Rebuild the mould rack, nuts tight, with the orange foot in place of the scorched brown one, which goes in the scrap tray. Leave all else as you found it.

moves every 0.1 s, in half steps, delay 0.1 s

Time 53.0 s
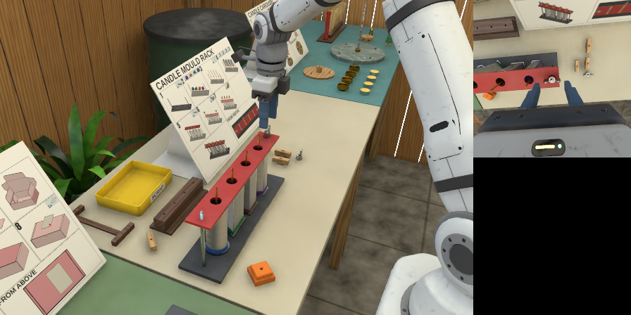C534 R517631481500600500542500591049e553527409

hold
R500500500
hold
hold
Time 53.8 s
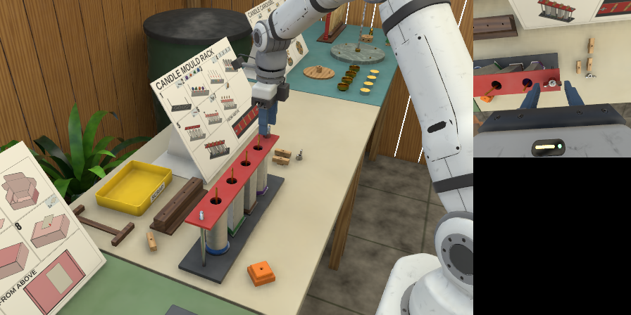C534 R517636481500600500542500591049e552529411

R500518500
R502510501
hold
hold
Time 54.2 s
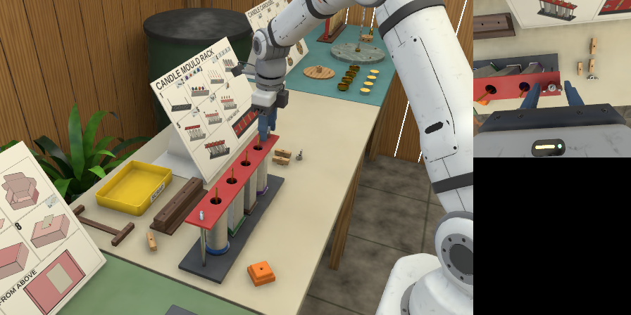C534 R517639482500600500542500591049e552530412

R501500498500498500460
R501498498500498500460
R500498500500500500460
hold
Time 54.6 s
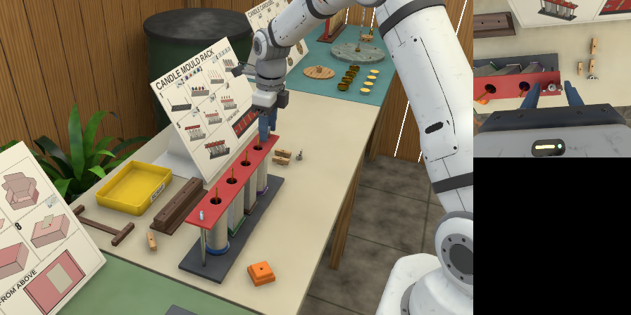C534 R517639481500600500541500591040e552530411

R500502500500500500460
hold
R500502500500494500500
R500502500500456500500
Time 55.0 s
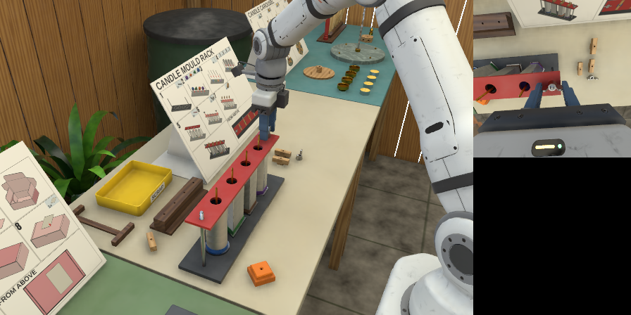C534 R517639481500600500540500592039e552530412

R500502500500414500500
R500502500500394500500
R500502500500390500500
R500502500500390500500
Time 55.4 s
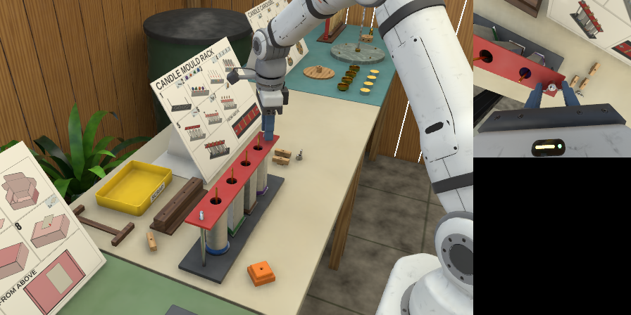C534 R517639481500600500470500595039e552530411

R500502500499398502514
R500502500499436502510
hold
hold
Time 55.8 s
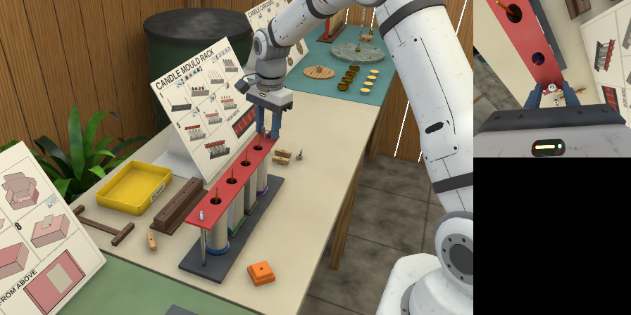C534 R517639481500600500429500570049e552530412

R500500500500500500500
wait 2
R488492488
R476488479
R473488493
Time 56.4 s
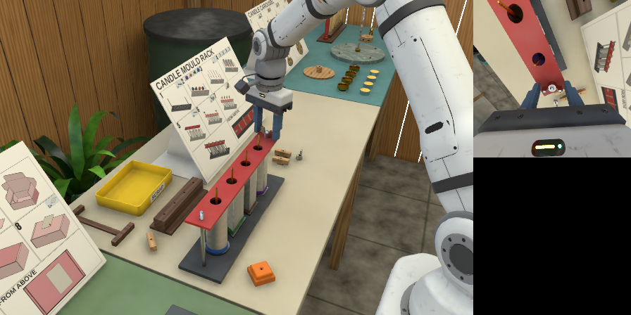C534 R516638480500600500429500570049e551529410

R480492516
R512496533500502500500
R540498540500504500500
R530498552500506500500
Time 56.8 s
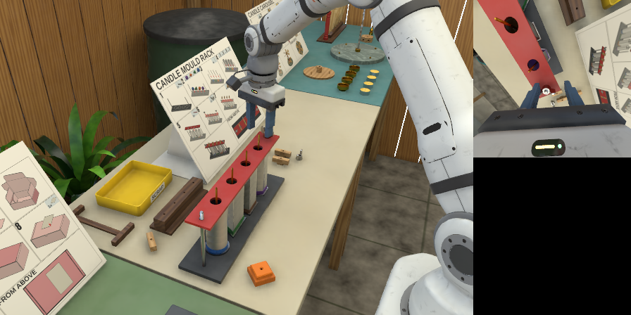C534 R515637483500600500429500571049e552531413

R499500560500506500500
R459502537501506498500
R440500503501506498500
R445498466502506501500
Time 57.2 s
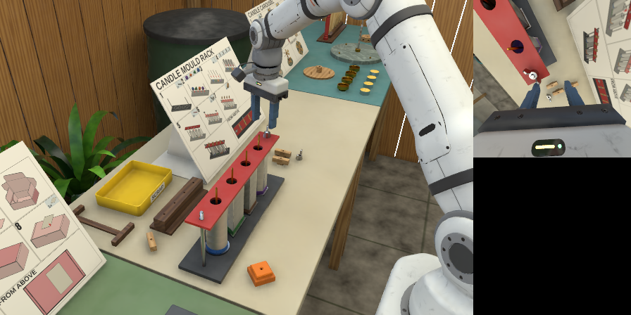C534 R512637492500600500433501574049e548538418

R467498443502506501500
R506498444500506500500
R542498461499506502500
R562500498497506501500
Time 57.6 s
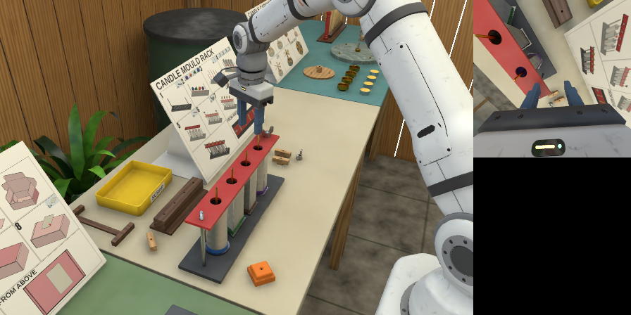C534 R509637483500600501436500577048e549531411

R561500530498506499500
R533500555498506499500
R501500561500506500500
R462500538501506498500
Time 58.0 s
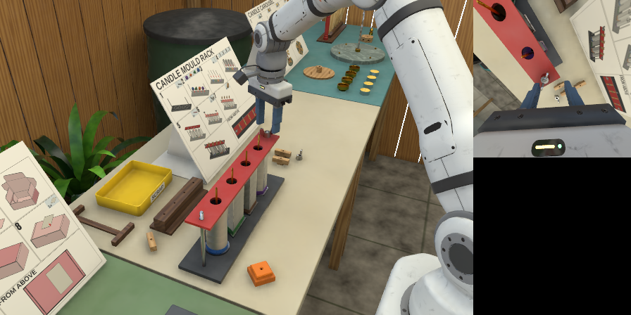C534 R518636488500600500439500579049e552533415

R440500508501506498500
R443500470500504500500
R465500444502506501500
R504498443502506501500
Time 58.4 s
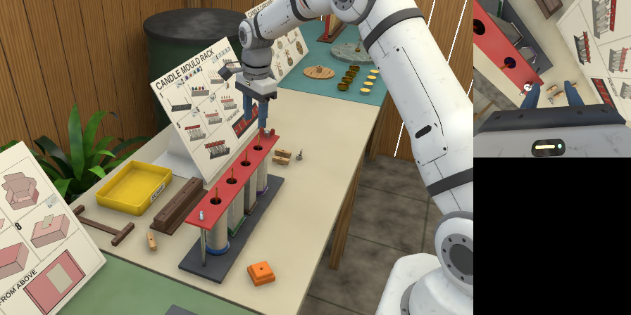C534 R508637489500600500442500582049e547535415

R540498460500506500500
R562498496497506501500
R564498529498506499500
R539498553498506499500
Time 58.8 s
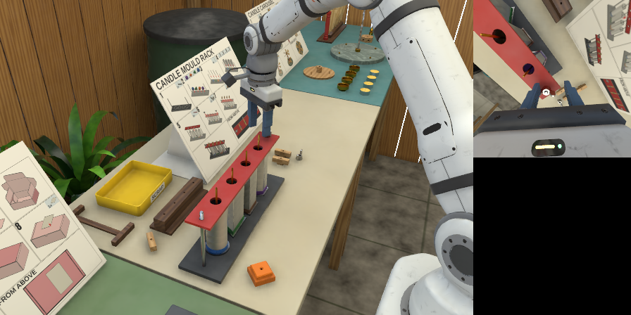C534 R516636484500600500447500584049e552531413

R501500559500506500500
R462500538501506498500
R439500511501506498500
R442500474500506500500
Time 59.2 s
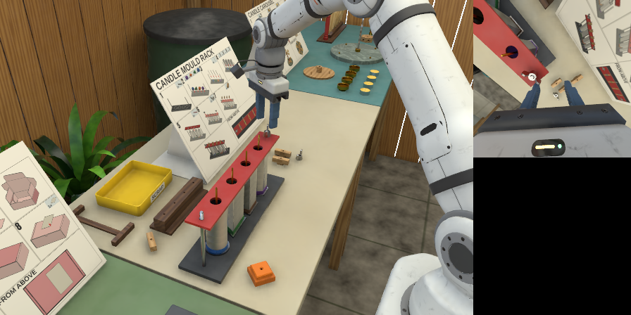C534 R514636493500600500450500587049e549537418

R463500448
R503498445502504501500
R539498458500506500500
R562498491498508499500
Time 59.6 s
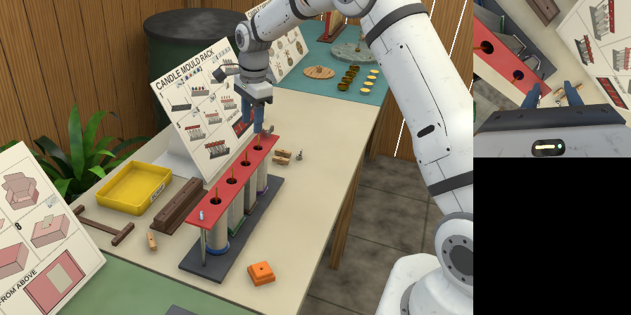C534 R510636484500600501453499589048e549531412

R565498525498506499500
R540500549500506500500
R506500559500506500500
R465500542501506498500
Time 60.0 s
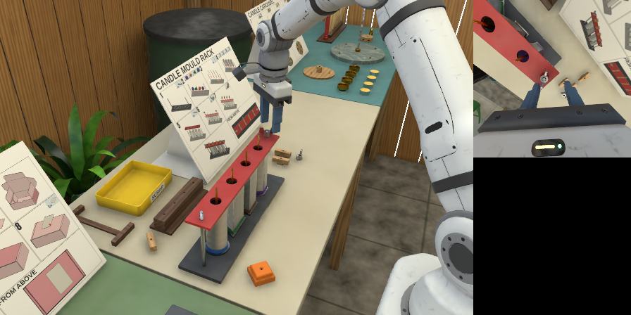C534 R520636490500600500458500591050e553534416

R439500516501506498500
R440500477500506500500
R460498451
R504498450502504501500
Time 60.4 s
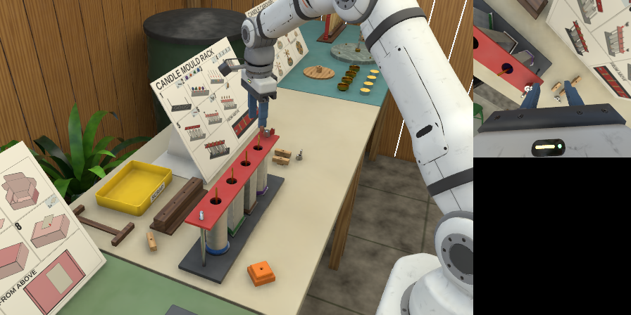C534 R509636490500600500462500592049e548536415

R536498461500506500500
R537502468
R520504474
R516506487500500500500
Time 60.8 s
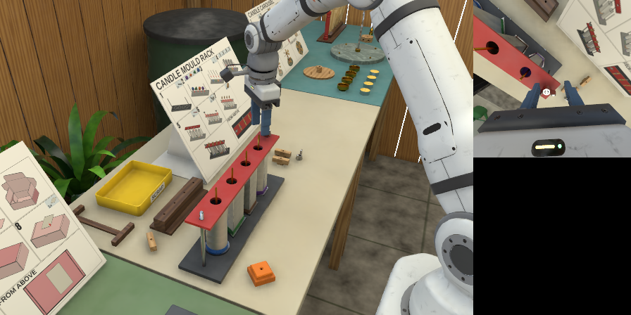C534 R514636482500600500465500594049e551530411

R523510501
R518506508
hold
hold
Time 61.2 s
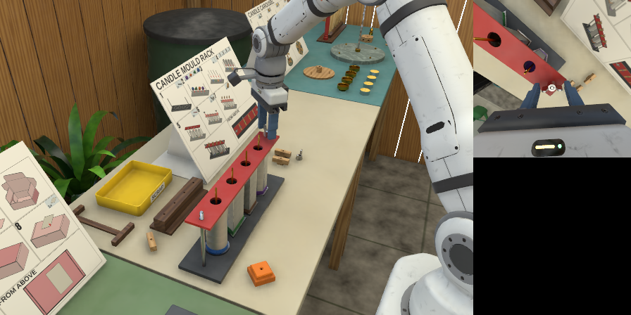C534 R517638482500600500465500594049e552529411

hold
R502502501500498500500
R501504498500496500460
R501502498500498500460
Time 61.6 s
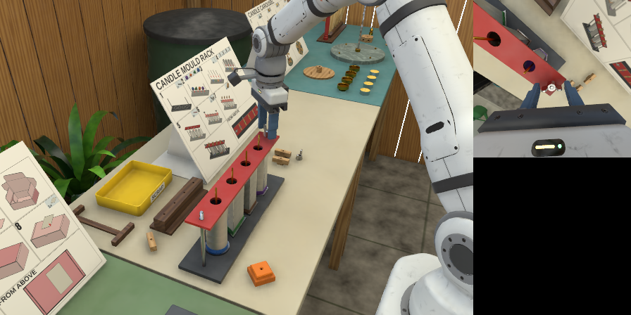C534 R517638481500600500464500593049e552530411

R500500500500498500460
R500500500500500500460
R500500500500500500500
hold
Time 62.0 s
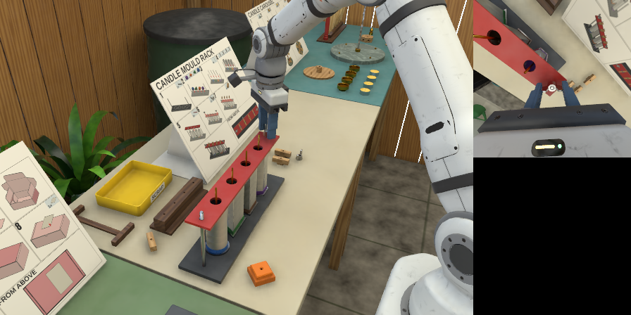C534 R517638481500600500463500593039e552530411

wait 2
R500486500
R500472500
R500468500
R500472500
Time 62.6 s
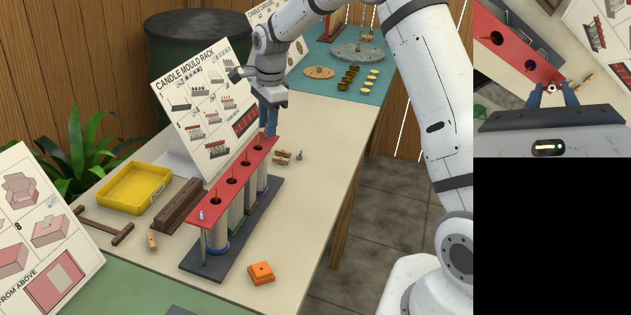C534 R517634481500600500463500593039e553528409

R500484500
hold
hold
R511498509500506500500
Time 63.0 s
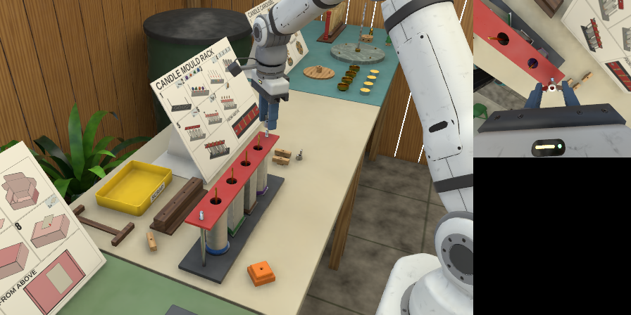C534 R517632481500600500463500593039e553527409

R524498521500514500500
R541516537500526500500
R554538548500534500500
R561550556500538500500
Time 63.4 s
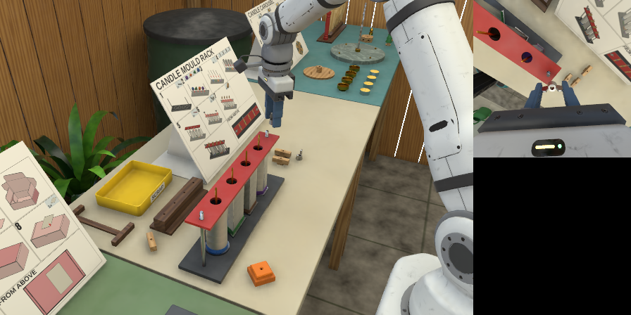C534 R524634487500600500476500597039e556531414

R565552557500540500500
R565552557501542498500
R565552557501542498500
R563554557503540499500
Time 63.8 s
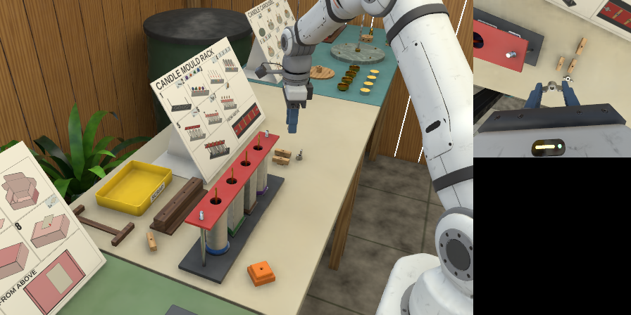C534 R536644498500600499503501600039e560537422

R562558554502538501500
R556568547500534500500
R548576542500530500500
R533582531503522499500
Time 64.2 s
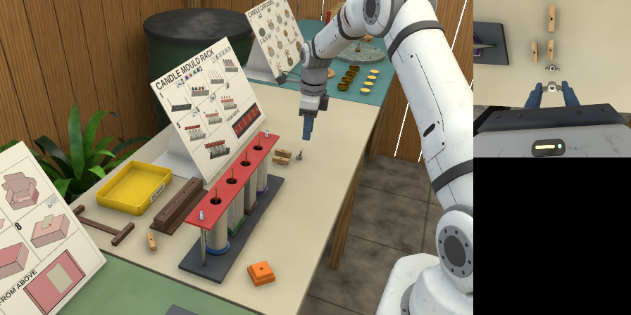C534 R551659511500600499534501594039e567553435

R519580517503512499500
R508562506
R503538503
R500516500500500500500
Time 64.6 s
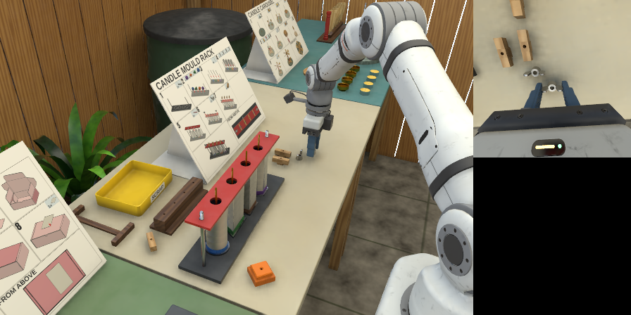C534 R555674514500600500541500591039e568562440

hold
hold
R499504497500500500514
R499504497500500500510
hold
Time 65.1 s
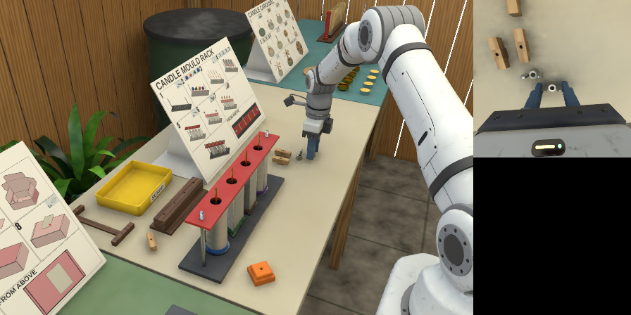C534 R555675514500600500542500591039e568562440

hold
hold
R500498500
hold
hold
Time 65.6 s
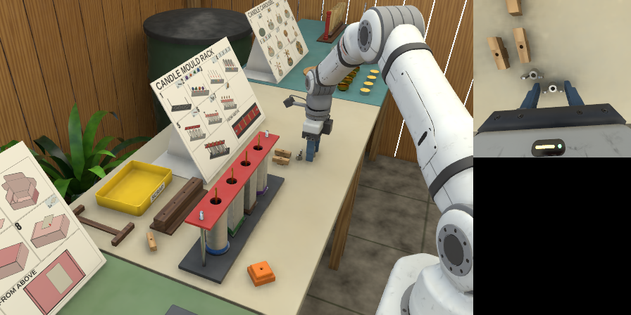C534 R555675514500600500541500591049e567562440

hold
R499466497500502500500
R496430494500504500523
R487406484500510500500
R479402472500516500500
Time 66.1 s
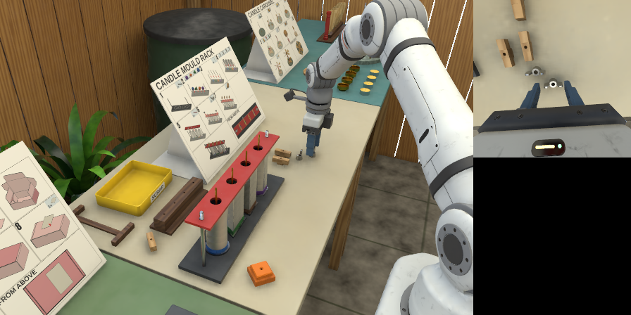C534 R554665513500600500544500590056e567554435

R470404462500524500500
R462408450500532500500
R454420440498538499500
R448430433498542499500
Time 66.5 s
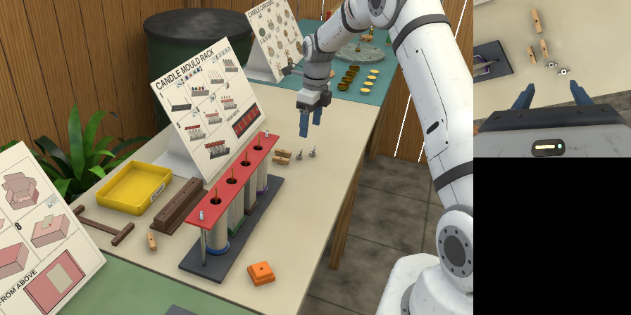C534 R547645504500600501561499579072e564538424

R444440427500546500500
R442448422500548500500
R439456418498550499500
R437464417497552501500
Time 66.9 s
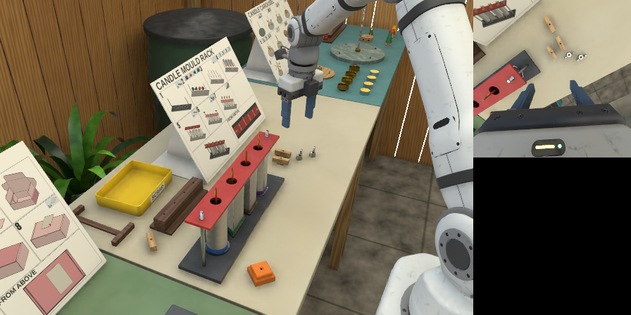C534 R534632487500600501585499553072e560526410

R435470417499552502500
R434474414500552500500
R435476412500554500500
R434478414500556500500
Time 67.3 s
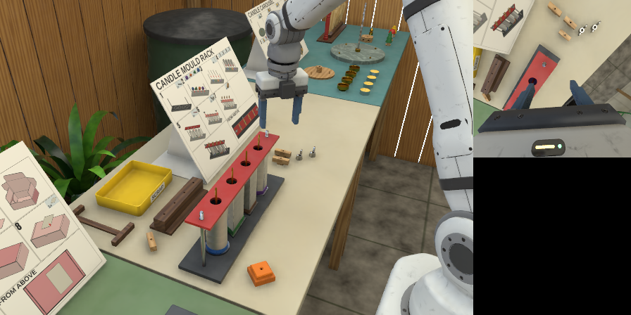C534 R520626469500600501599500516072e556518397

R434482414498554499500
R434490414497554501500
R441510423499550502500
R452532434500542500500
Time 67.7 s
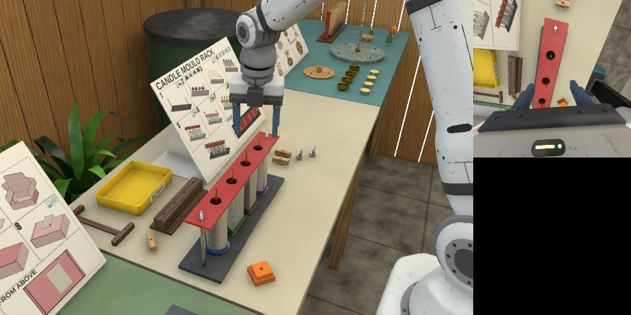C534 R505623450500600500597500475072e552515387

R466548456500528500500
R483552478499514502500
R494534493
R499512497
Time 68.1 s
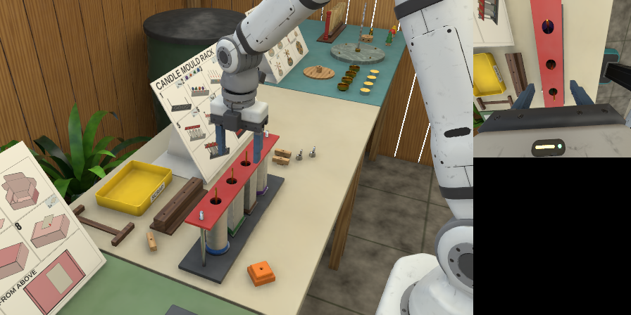C534 R499633442500600500591500459072e548517388

R500500500500500500500
R500500500
hold
R500502500
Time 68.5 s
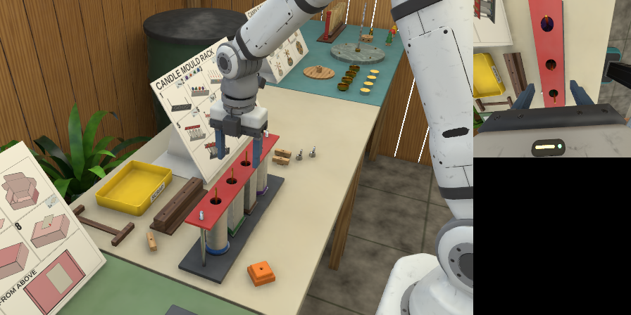C534 R499634442500600500591500458072e548517388

R500516500
R502532501
R502536501
R499530502
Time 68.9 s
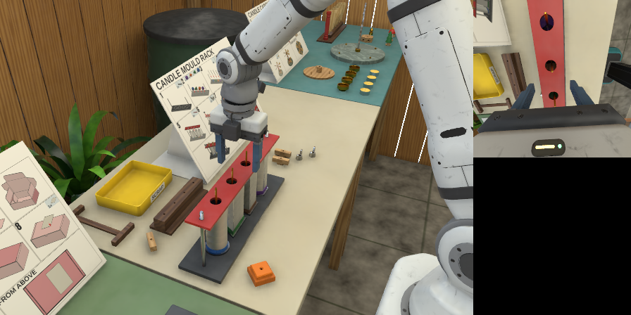C534 R499638442500600500591500458072e546519390

R500520500
R500510500
hold
hold
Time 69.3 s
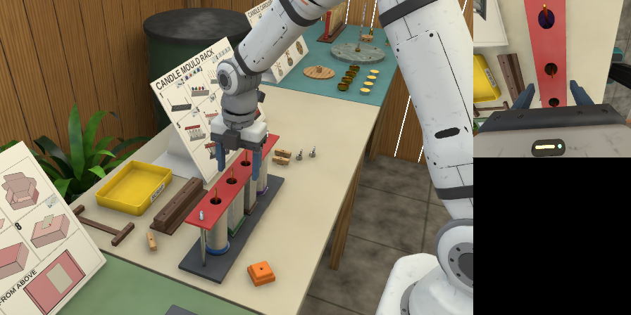C534 R499642442500600500591500459072e545520392

R500500500500500500460
R500500500500500500460
R500500500500500500460
R500500500500500500460
R500500500500500500460
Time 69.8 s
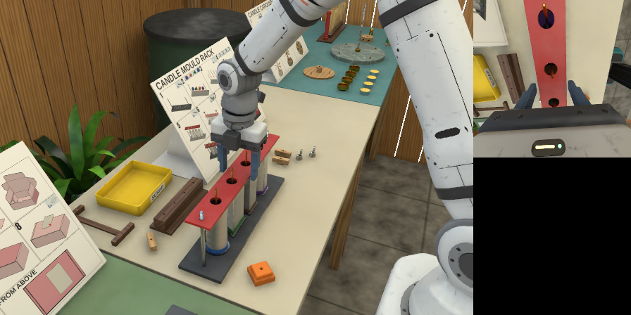C534 R499642442500600500591500459060e545520392

R500500500500500500490
R500500500500500500490
R500500500500500500490
hold
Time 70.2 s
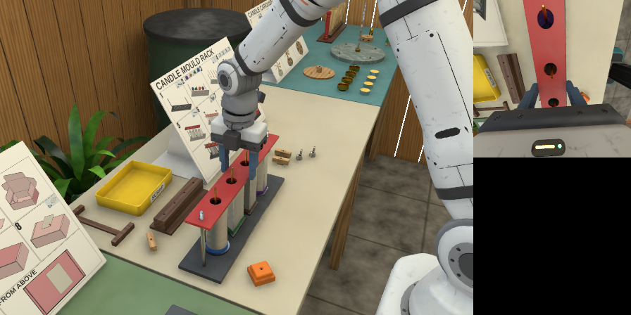C534 R499642442500600500591500459056e545520392

hold
hold
hold
hold
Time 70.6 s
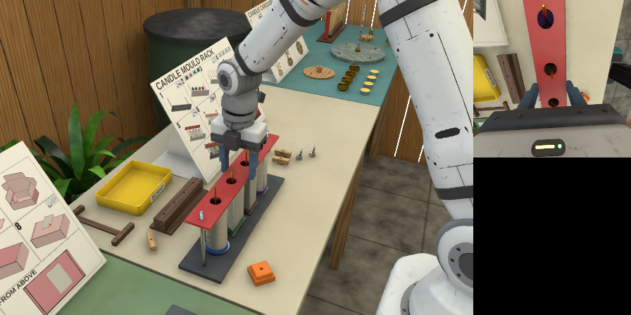C534 R499642442500600500591500459056e545520392

R500470500
R500442500
R500432500
R500444500
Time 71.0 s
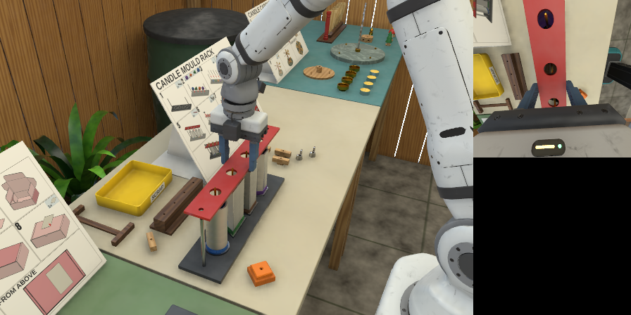C534 R499633442500600500591500459056e548516388

R499466502
R500484500
R500496500
hold
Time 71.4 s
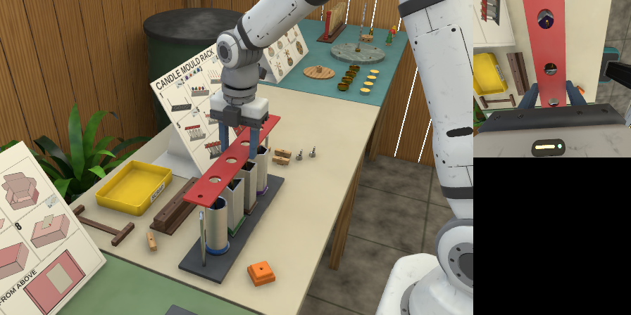C534 R499628442500600500591500459056e550515386

hold
hold
R510480502
R523466507
R549478518
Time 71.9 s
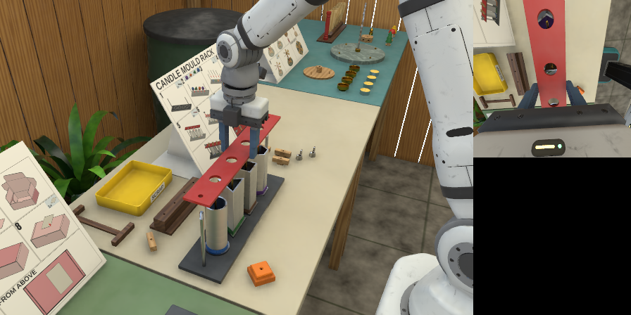C534 R501626443500600500591500459056e552514385

R574504526
R586528532
R588542532
R583558530
